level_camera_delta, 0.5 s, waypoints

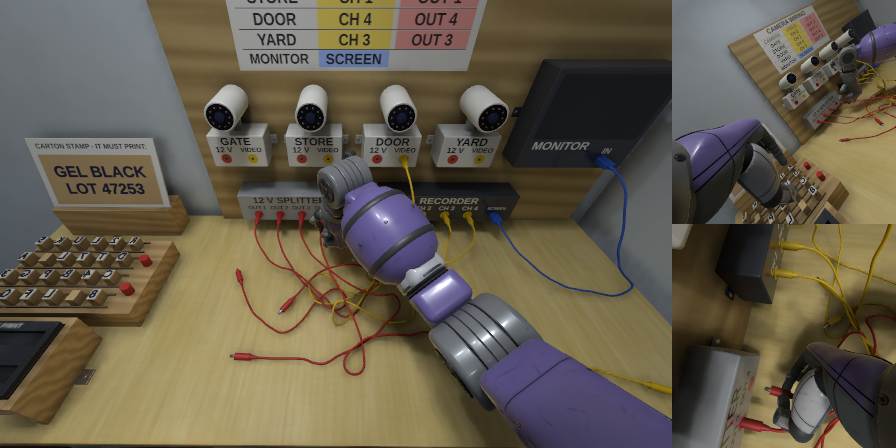R -40 449 470, -65 61 46, 64 76 -9, 0, tips 18 35 106, 19 56 107, 7 45 62, -10 43 56. L -460 292 203, 14 93 35, -35 38 -86, 17, tips 15 -24 124, 16 -69 125, 6 -43 74, -10 -40 66. Base. Head 0 43. Camera 514, 0 68 74, 100 0 0

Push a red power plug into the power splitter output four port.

R502502506500500500499t500504498i501495498m500500500r500500499 L499501500500501500499t500500500i500500500m500500499r500500499 B500500500 E502500
